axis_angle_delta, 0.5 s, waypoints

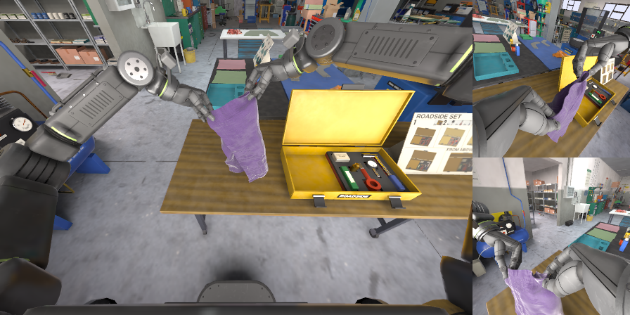R 564 -35 1213, -26 59 -77, 91 41 0, 0, tips 11 31 104, 18 44 105, 4 43 106, -11 39 102, -24 40 92. L 529 67 1167, -41 -65 -65, -91 34 24, 0, tips 12 -32 105, 14 -42 105, 5 -39 106, -10 -39 103, -23 -40 92. Base. Head 0 48. Camera 134 0 1422, 67 0 -74, 0 -100 0

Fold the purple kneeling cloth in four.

right position: 0.2 0.7 -2.2; rotation: 0.92 0.02 -0.39 4.4; thumb: 0.3 1.7 -0.7; index: -0.1 -1.0 -0.4; middle: 0.0 -0.6 -0.3; ring: 0.1 0.1 0.1; little: 0.0 0.1 0.0
left position: 0.8 1.8 2.6; rotation: 0.26 -0.72 -0.64 28.5; thumb: 0.3 -2.2 -0.9; index: 0.2 1.2 -0.4; middle: -0.1 0.6 -0.3; ring: 0.0 -0.1 0.0; little: 0.0 0.0 0.0
